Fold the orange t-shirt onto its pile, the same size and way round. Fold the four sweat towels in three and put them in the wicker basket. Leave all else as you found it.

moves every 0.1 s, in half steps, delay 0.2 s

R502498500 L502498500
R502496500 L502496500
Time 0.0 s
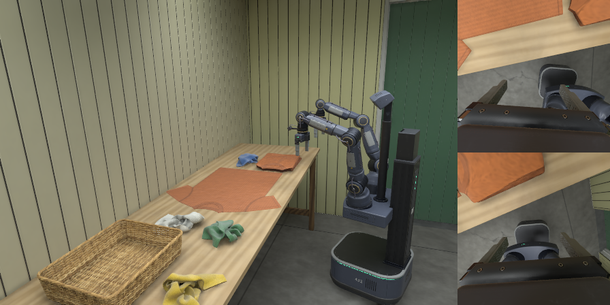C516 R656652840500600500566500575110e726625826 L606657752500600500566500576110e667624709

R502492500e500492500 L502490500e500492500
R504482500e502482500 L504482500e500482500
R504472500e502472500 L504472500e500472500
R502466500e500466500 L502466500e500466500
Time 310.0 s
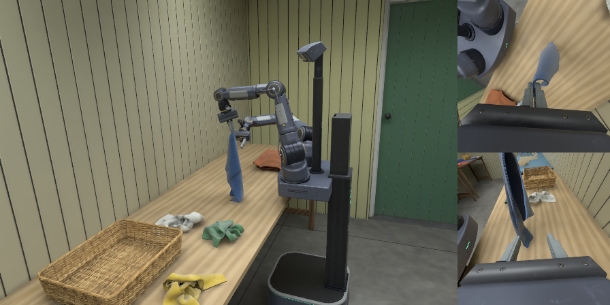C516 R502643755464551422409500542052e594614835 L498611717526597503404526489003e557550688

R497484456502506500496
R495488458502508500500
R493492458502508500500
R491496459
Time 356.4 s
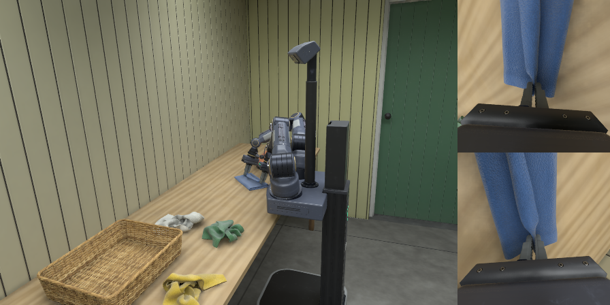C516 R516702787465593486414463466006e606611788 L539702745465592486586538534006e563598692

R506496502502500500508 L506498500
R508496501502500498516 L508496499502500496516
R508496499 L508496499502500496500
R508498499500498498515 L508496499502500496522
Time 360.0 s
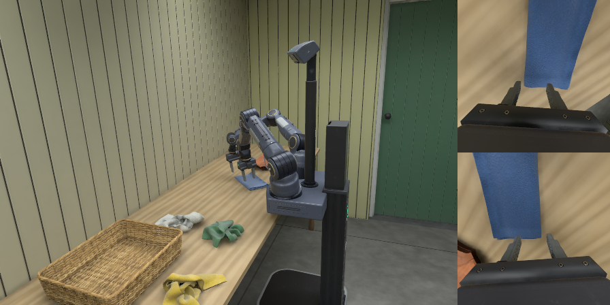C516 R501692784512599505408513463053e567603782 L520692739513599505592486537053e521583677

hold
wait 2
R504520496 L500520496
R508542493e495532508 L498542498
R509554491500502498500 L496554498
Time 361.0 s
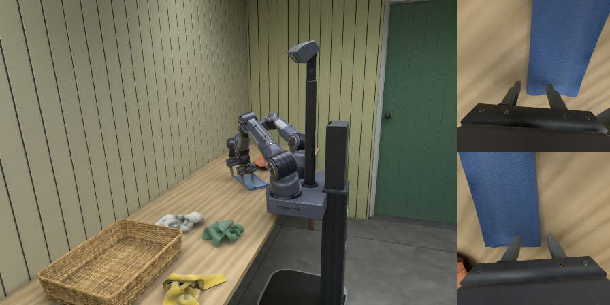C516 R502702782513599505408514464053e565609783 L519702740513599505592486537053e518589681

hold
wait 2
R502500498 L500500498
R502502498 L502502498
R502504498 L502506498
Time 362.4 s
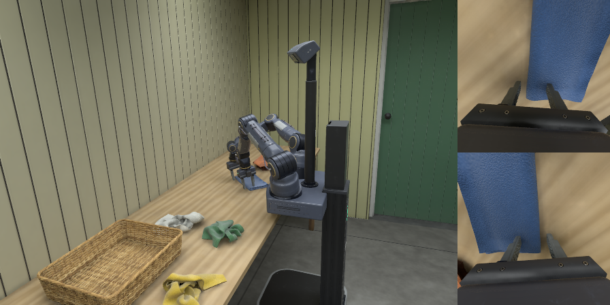C516 R502706782513599505408514464053e564611783 L519706740513599505592486537053e518591682

R502504498 L502506498
hold
hold
R502502498 L502502498
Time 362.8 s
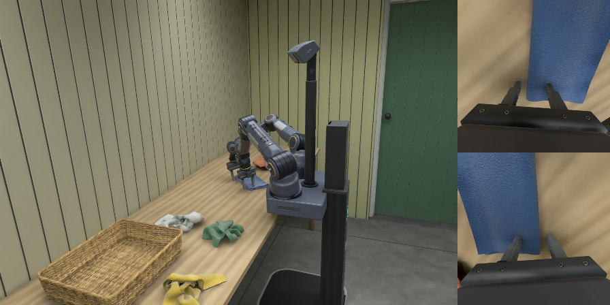C516 R502707782513599505408514464053e564611783 L519707740513599505592486537053e518592682

R502504498 L502504498
R504502500500500500493 L504504498500500500493
R506502500 L506502500
R508502501500500500487 L508502501500500502487
R510500501 L508502501
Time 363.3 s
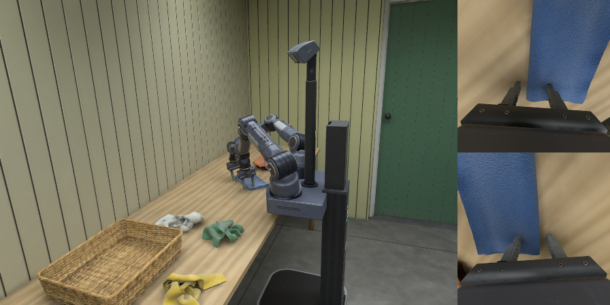C516 R503707782513599505408514464053e564611783 L519707740514599505592485537053e518593682

R510500501500500500483 L506502500500500502492
R508500499 L508502499500500500500
R508502499500500502492 L508504499500500500493
R508502501 L510504499
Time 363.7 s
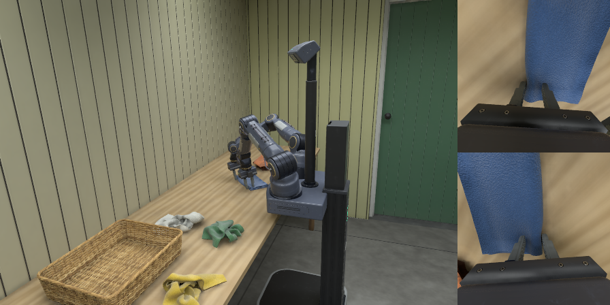C516 R504707783514599505408515464034e565611783 L521707741513599506592486536033e519592683

R508502499500500502494 L508504499500500500494
R510502501 L510502499
R512502503500500500490 L512502499498500500490
R518502505500500500490 L518502503498500500490
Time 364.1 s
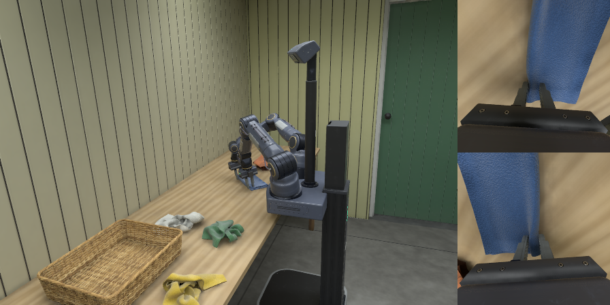C516 R505706783513599506408514464021e566610784 L522706741513599506592485536023e520592683

R518502505500500500492 L520504503500500500492
R512502503500500500492 L514504499500500500493
R506502502500500500493 L508504495500500500495
R504502500500500500493 L504506496500500500495
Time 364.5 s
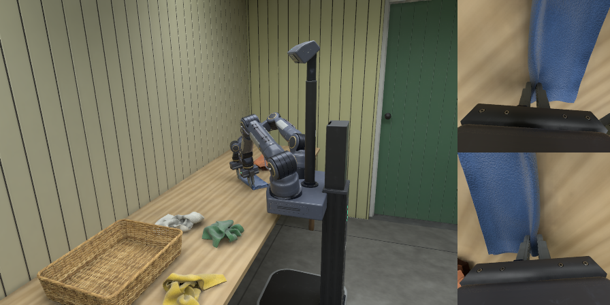C516 R508706784513599505408514463014e568609784 L524706742513599506592486537010e521592684

R504504500500500500493
L504504496
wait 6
R504494500 L506496494498500500500
R506486500500502500500 L508486493
R508476499 L508474493498502502500
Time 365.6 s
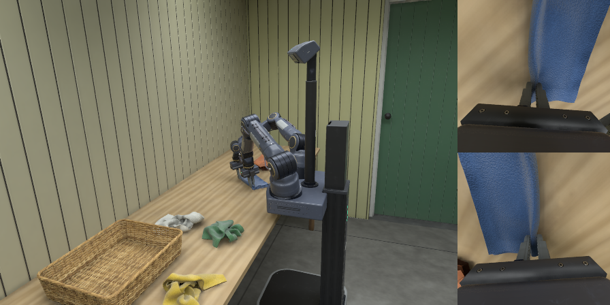C516 R508706784513599505408514463013e569609784 L524706742513599506592486537009e522592684

R510468497500502502500 L508462493498502502500
R510456495500502504500 L506448494498502504500
R508450495498502504500 L506442496498502504500
R508444495498502504500 L504438496496504504500
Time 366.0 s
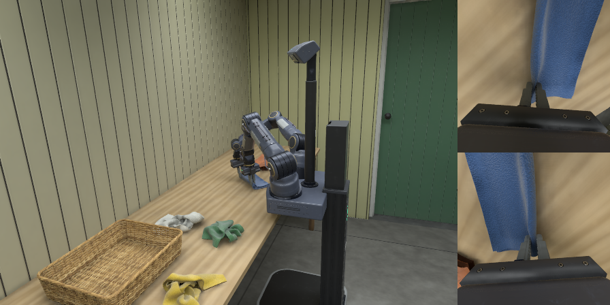C516 R509702784512599505408513464012e571606784 L525701742512599505592487536008e524588682

R508440495498502504500e528470496 L502434496496504506500
R506438494498502506500 L500436494496506506500
R504438494498504506500 L497438492498508506500
R499442492498508504500 L487442485498510506500
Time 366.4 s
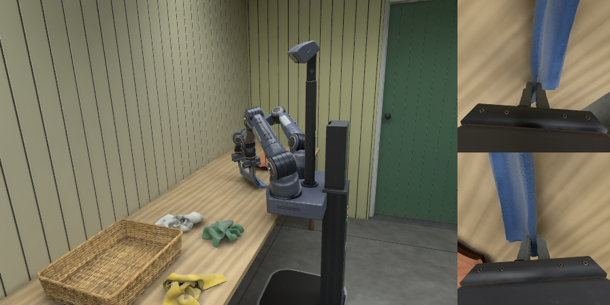C516 R511691784509600503407510466012e576598783 L526689741508600503594491534008e527580679

R491444485498512504500 L476444478498512506500
R484444477498514506500 L465444466498514504500
R480446469500514506500 L461448459498514504500
R475446460500514506500 L452450451498514504500
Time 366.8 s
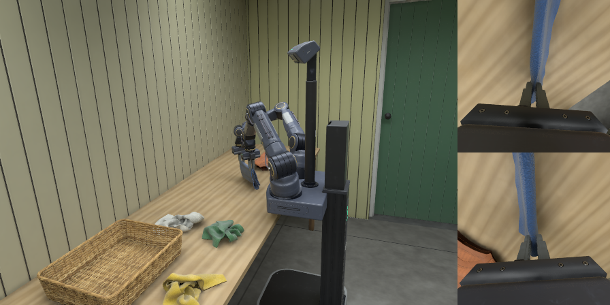C516 R510679782506600502405506471012e580591781 L523676739504600501596496528008e528573673

R471446454498514504500e487482487 L448452446498514506500
R466450448498512504500e483486487 L439454440498514506500
R464452447498512506500e479486486 L439456440498514506500
R462456443500514506500e475484484 L437460438498514504500
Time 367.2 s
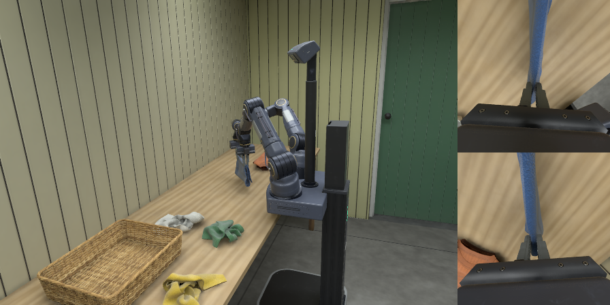C516 R505668775502600501402502480012e579586777 L514666730501600500598499518008e525566664

R462458443500514506500 L439464438498514504500
R462462443500514506500 L439468440498514506500
R464466447498514506500 L442470444498514506500
R464470447498514506500 L442472448498514506500
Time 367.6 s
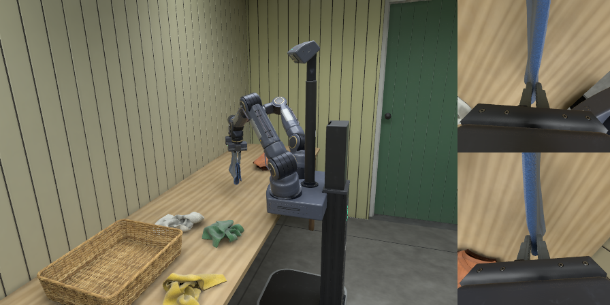C516 R497659764498600501401498490012e574582774 L501658718498600499600502509008e520560652

R464474449500512506500 L444476450500514506500
R462476449500514506500 L442478450500514506500
R462476447500514506500 L442478450500514504500
R462478447500514504500e461502483 L442480450500514504500
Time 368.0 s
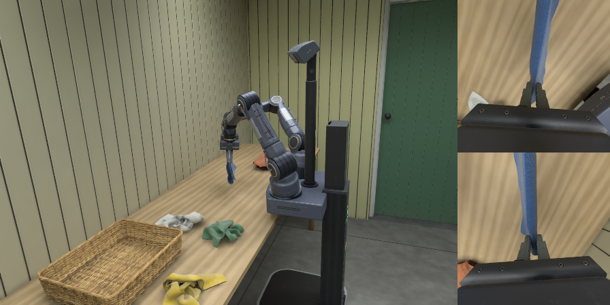C516 R489653753494600501400494500012e568579770 L488652707494600499600506499008e517557643

R460478445500514504500e456504479 L438480450500514506500
R458482447500514506500e456504477 L440482450500514506500
R458484447500514506500 L438484450500514506500
R458486445500514506500 L438486452500514506500
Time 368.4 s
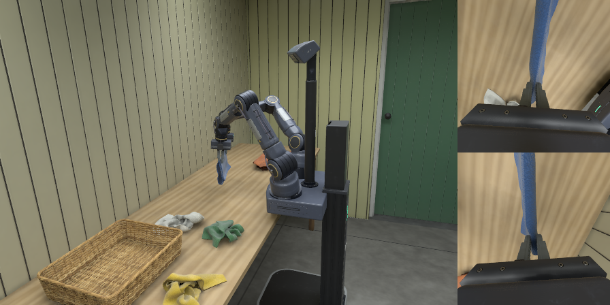C516 R481649742492600501401491510012e560579766 L476648697491600501599509489008e514556634

R458488445500514506500 L438488454500514504500
R458490449500512506500 L440492454500514504500
R460492453500512504500 L443492456500512504500
R465494454500512504500 L447494460500512504500
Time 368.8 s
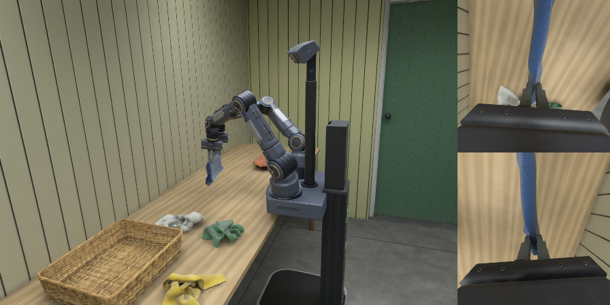C516 R472646731488599503403488520012e551579760 L463646688488599502597512479008e511556628

R469494458502512504500 L451494465500512504500
R469494462502510504500 L453494467500512504500
R471496466500510502500e464516473 L458496471502510502500
R474498470500508502500 L462496475502508502500
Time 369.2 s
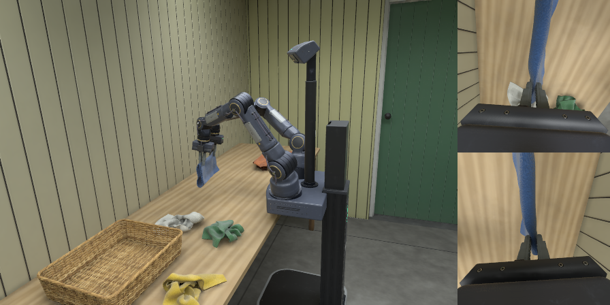C516 R464645722486599505405485529012e543580753 L451645680486599503595515471008e508557623

R476498472500508502500 L466498476500508502500
R480496475500506502500 L470496480500508502500
R482496477500506502500 L475498482500508502500
R485498483500506502500 L479498484
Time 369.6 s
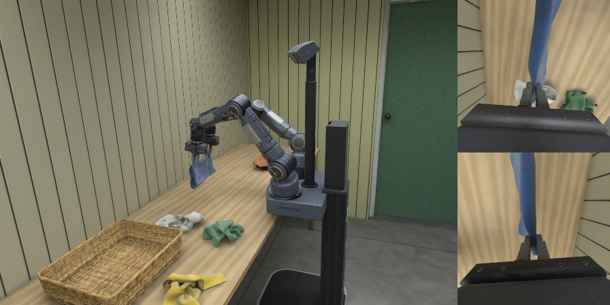C516 R457645716485599506408484535012e537582747 L442644674485599505593516466008e505559620

R489498485 L483498487500504502500
R491498489500504502500 L485498491500504502500
R493498490 L490498495
L496498496500502500500
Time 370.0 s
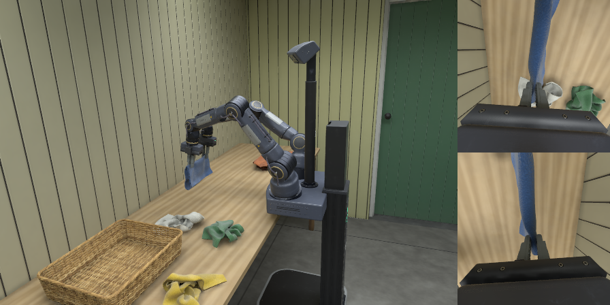C516 R454644712485599507409483538012e533583743 L437644671485599506591517462008e503560619

hold
hold
hold
hold
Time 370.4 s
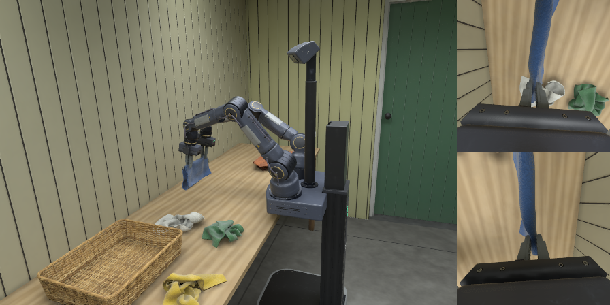C516 R453644711484599507410483539012e532583742 L435644670484599506590517461008e502561619

hold
L506498502
R504498502
hold
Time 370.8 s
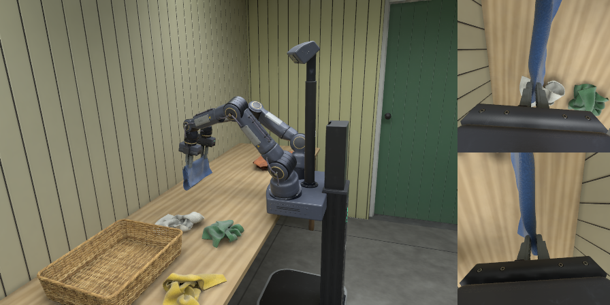C516 R453644711484599507410483539012e532583742 L435644670484599506590517461008e502561619

hold
hold
hold
hold
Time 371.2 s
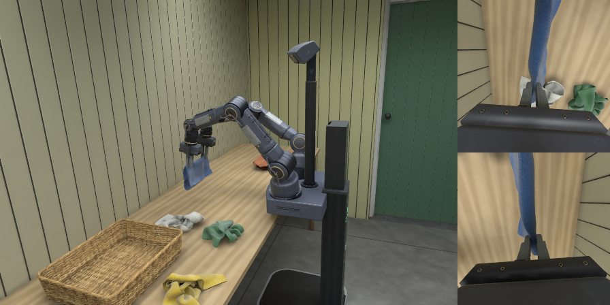C516 R453644711484599507410483539012e532583742 L436644670484599506590517461008e503561619

hold
hold
B500504500
B500510500
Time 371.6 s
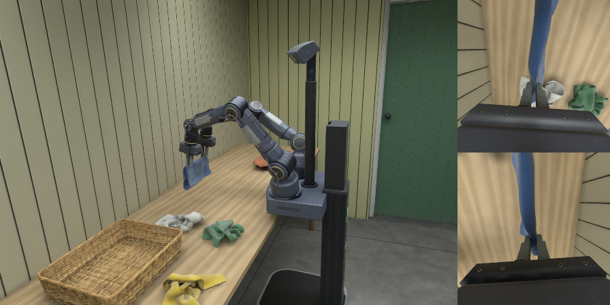C516 R453644711484599507410483539012e532583742 L436644670484599506590517461008e503561619

B500518500
B500524500
B500531501
B500537501
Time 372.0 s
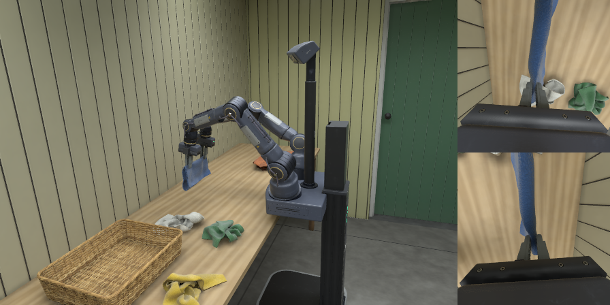C516 R452644708484599507410483539012e531583739 L435644667484599506590517461008e501561616

B500543500
B501548500
B501554501
B500559501
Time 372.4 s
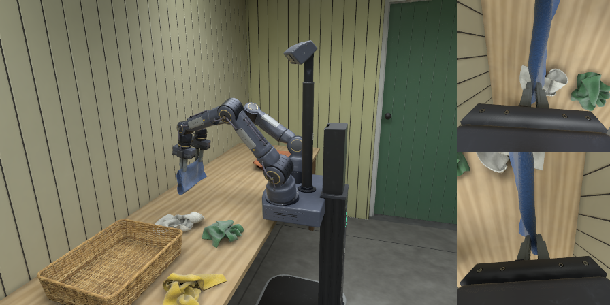C516 R445644694484599507410483539012e525583725 L428644653484599506591517461008e495561602

B500564501
R502498496 B500567501
B500570501
B500573500
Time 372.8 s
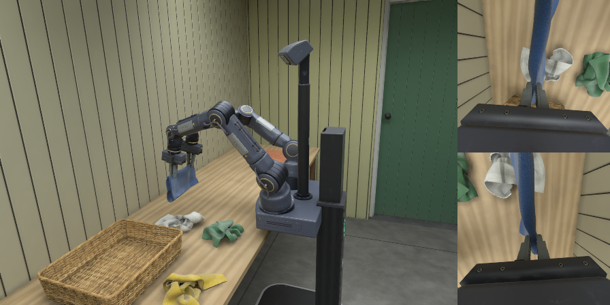C516 R435644672484599507410483539012e515583703 L419644631484599506591517461008e485561580

B501574500
B501577501
B500575501
B500576501
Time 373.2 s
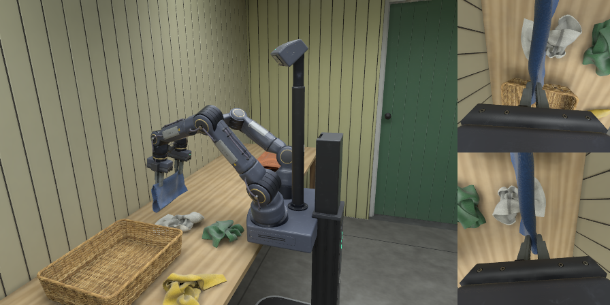C516 R423644644484599507410483539012e502583676 L406644603484599506591517461008e473561552

B500575501
B501574501
B500571501
R502498502500500500500 B500570501
